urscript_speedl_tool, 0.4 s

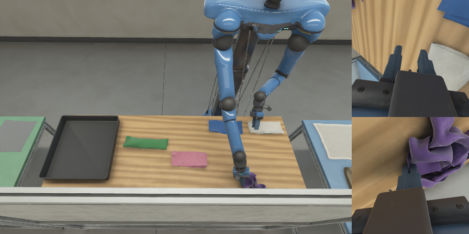R 437 1257 300, 25 83 -50, 92 -36 -15, 2. L 576 1183 675, 0 78 -62, 0 62 78, 31. Base. Camera 1278, 1 84 54, 100 -1 0

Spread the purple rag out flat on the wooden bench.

speedl(in_tool([-0.004, 0.006, -0.018, -0.03, -0.02, 0.03]), a=5) # right
rq_move(246) # right
speedl(in_tool([-0.001, -0.006, -0.007, 0.00, 0.06, -0.07]), a=5) # left
rq_move(171) # left
set_base([0.000, 0.000, 0.000])
